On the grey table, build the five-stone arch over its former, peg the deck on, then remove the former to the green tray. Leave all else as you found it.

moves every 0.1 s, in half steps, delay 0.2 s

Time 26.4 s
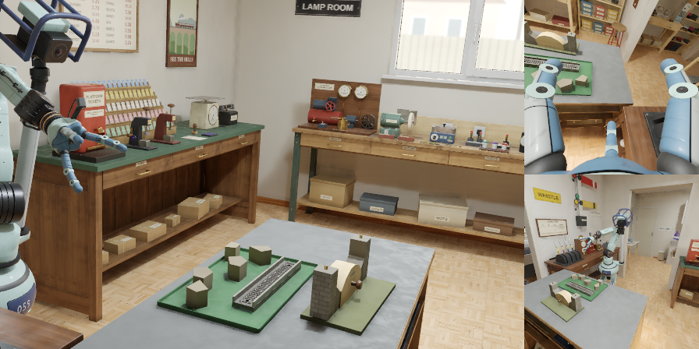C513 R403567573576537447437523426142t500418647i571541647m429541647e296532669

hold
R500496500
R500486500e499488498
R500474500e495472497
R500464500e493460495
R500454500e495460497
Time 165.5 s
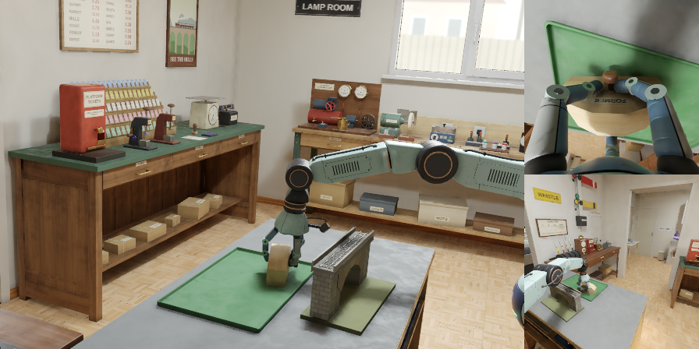C513 R524639614494600507437502422046t500477644i516503643m455527646e613562602

Rt500463502i543530501m476513499
Rt500466502i540528501m479512500
Rt500477501i523516500
Ri507505500m499500500
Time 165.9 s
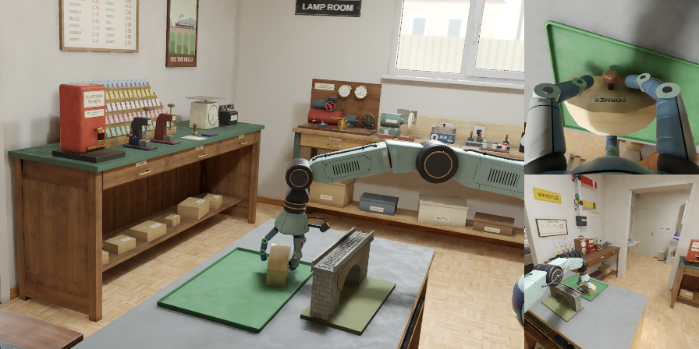C513 R524639614494600507437502422087t500455646i538519646m442534647e613562602

Rt500495500m505497500
Rm507495500
Rm507496500
Rm506496500
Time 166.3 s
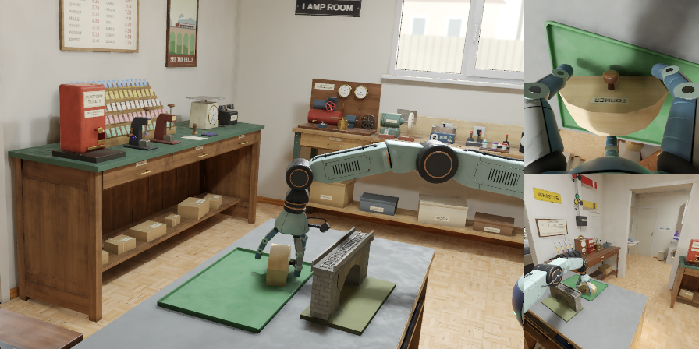C513 R524639614494600507437502422128t500432647i560534646m432539647e613562602

hold
hold
hold
R502474499
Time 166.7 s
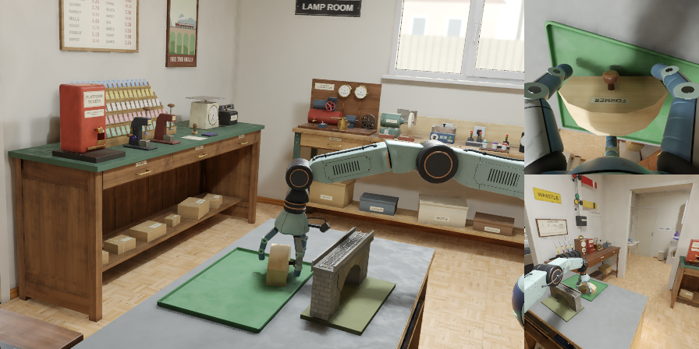C513 R524639614494600507437502422122t500431647i560534646m440534647e613562602

R503448497
R504438499
R504442499
R504452499501500504500
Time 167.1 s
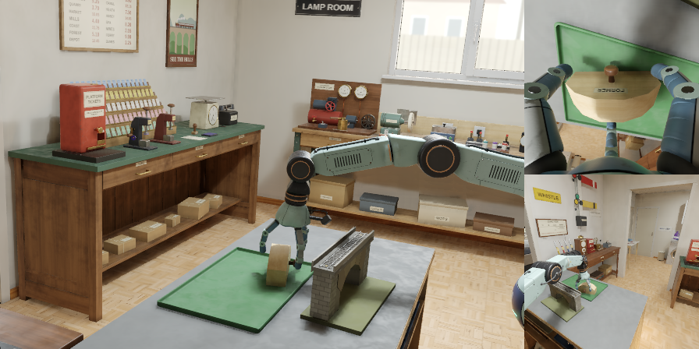C513 R524632614494600507437502422122t500431647i560534646m440534647e613558601

R504462499502500509500
R512464498503500513500
R519464498503500516500
R526462497503500516500
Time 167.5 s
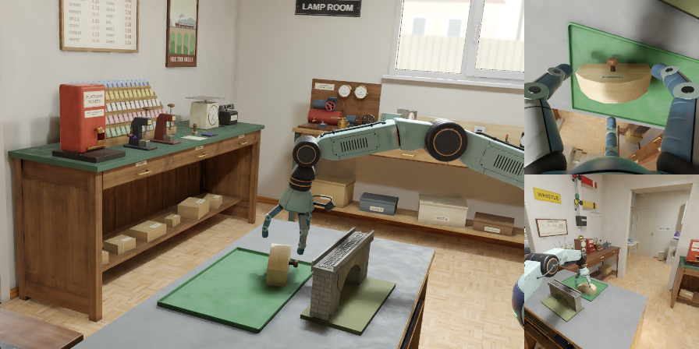C513 R525622614489599508437500422122t500431647i560534646m440534647e616547601

R533466496503500516500
R539472494503500516500
R543474493503500516500
R546472493502500512500
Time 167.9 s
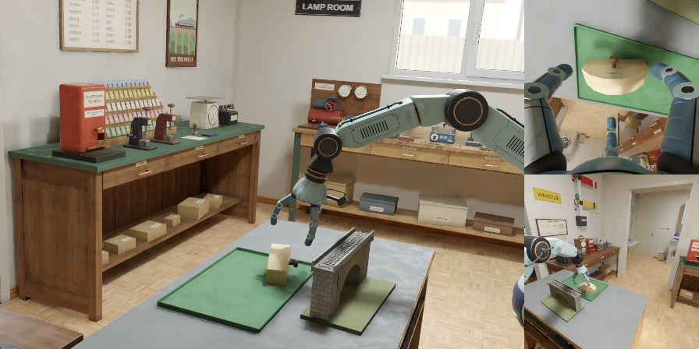C513 R531614613477597510437493422122t500431647i560534646m440534647e626527600

R545472494501500507500
R529480497
R512492498
R503498500
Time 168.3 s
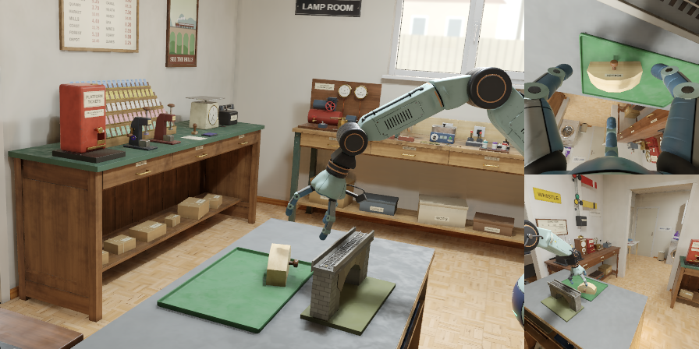C513 R540609612469594511438489422122t500431647i560534646m440534647e637513599

hold
hold
hold
hold
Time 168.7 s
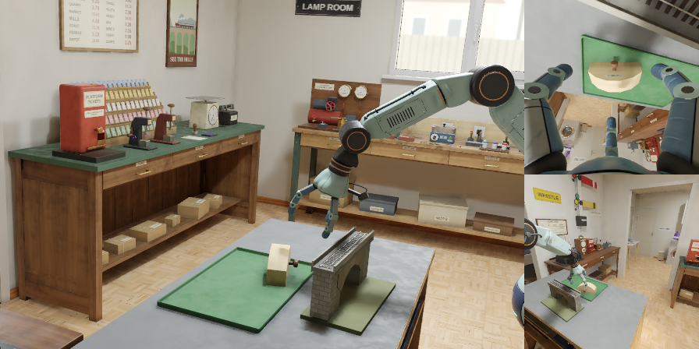C513 R541608612469594511438489422122t500431647i560534646m440534647e638511599

hold
hold
hold
hold
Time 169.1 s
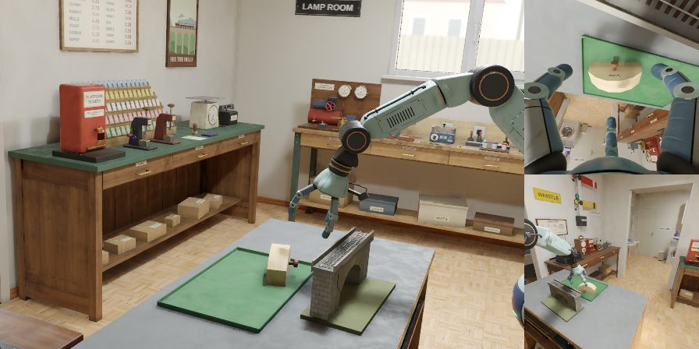C513 R541608612469594511438489422122t500431647i560534646m440534647e638511599

hold
hold
hold
hold
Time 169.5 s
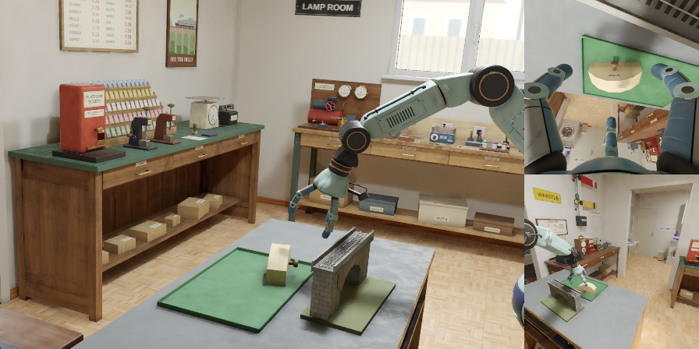C513 R541608612469594511438489422122t500431647i560534646m440534647e638511599

done
